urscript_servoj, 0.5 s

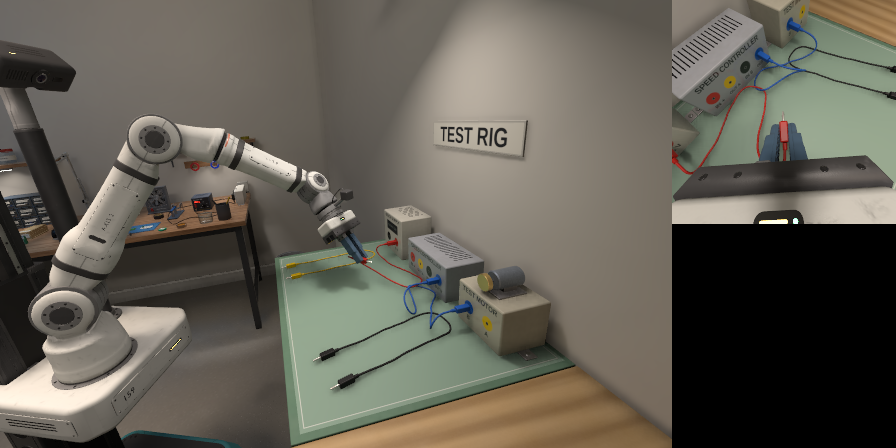R joints -34 32 90 -47 48 90, 663 263 90, 56 -28 -78, -44 -90 1, 11. Torso joints 362. Camera 760 -465 442, -19 92 -33, 98 17 -9
servoj([-0.5982, 0.5650, 1.5666, -0.8278, 0.8379, 1.5713])
rq_move(229)
set_torso([0.362])

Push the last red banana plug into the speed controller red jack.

servoj([-0.4848, 0.5729, 1.6094, -0.4836, 0.3462, 0.6603])
rq_move(254)
